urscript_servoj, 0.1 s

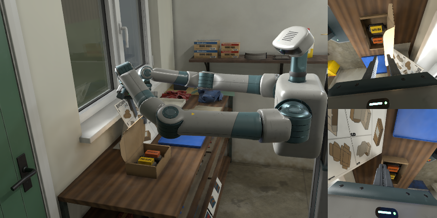R joints 87 17 -68 52 90 -95 -54, 787 -110 176, 0 31 -95, -100 3 1, 2. L joints 92 18 -63 62 97 -97 -42, 739 44 282, -1 -43 -90, 100 1 -2, 35. Torso joints 644. Base. Camera 167 1353 821, 31 -89 -34, -95 -31 -6
servoj([1.5172, 0.3033, -1.1838, 0.9107, 1.5651, -1.6510, -0.9338]) # right
rq_move(251) # right
servoj([1.5997, 0.3065, -1.1069, 1.0900, 1.6907, -1.6890, -0.7247]) # left
rq_move(186) # left
set_torso([0.644])
set_base([0.000, 0.000, 0.0000])

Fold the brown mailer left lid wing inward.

rq_move(255) # right
servoj([1.6489, 0.3486, -1.1589, 0.9747, 1.6750, -1.7520, -0.8253]) # left
set_base([0.000, 0.000, -0.0004])
